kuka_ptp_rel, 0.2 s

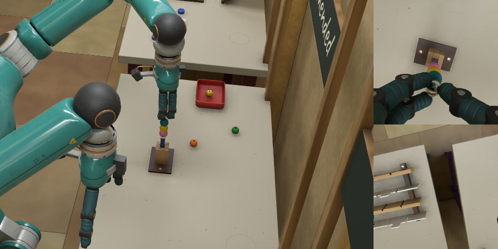R joints 166 73 -98 77 122 -115 -50, 498 -263 307, 0 0 -100, 0 100 0, 126, tips 0 -75 146, 12 74 147, -12 74 147. L joints 156 70 -101 96 -59 93 165, 511 179 172, 1 0 -100, -36 93 0, 6, tips 0 11 146, 12 -12 147, -12 -11 147. Torso joints 311. Base. Camera 741 -940 1150, -11 74 -66, 97 22 8

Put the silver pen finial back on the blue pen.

L: PTP_REL {A1 -0.23, A2 0.08, A3 -0.06, A4 0.31, A5 -0.17, A6 -0.32, A7 0.11}
L: GRIP(0.0)
